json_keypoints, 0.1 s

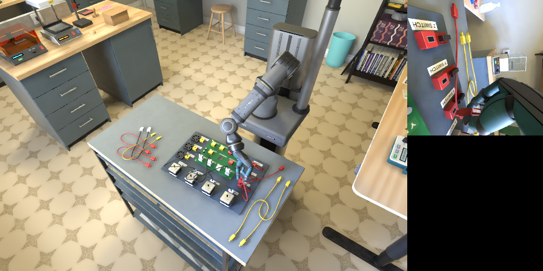R 517 148 914, 58 9 -81, -7 100 6, 3, tips 13 28 104, 17 49 105, 5 38 52. Base. Camera 1011 396 1758, -51 -45 -73, -61 79 -5
{"arm": {"points": [447.9, 136.8, 1010.7, 518.2, 136.3, 912.9, 516.6, 158.8, 914.2], "thumb": [12.8, 28.3, 104.1], "index": [17.1, 49.2, 105.5], "middle": [5.4, 37.8, 52.5]}, "base": [0.0, 0.0, 0.000]}

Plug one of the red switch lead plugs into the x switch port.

{"arm": {"points": [447.3, 136.7, 1005.7, 518.0, 137.4, 908.3, 516.5, 157.3, 909.4], "thumb": [16.2, 41.9, 99.7], "index": [16.2, 34.5, 99.6], "middle": [5.4, 37.3, 52.8]}, "base": [0.0, 0.2, 0.000]}
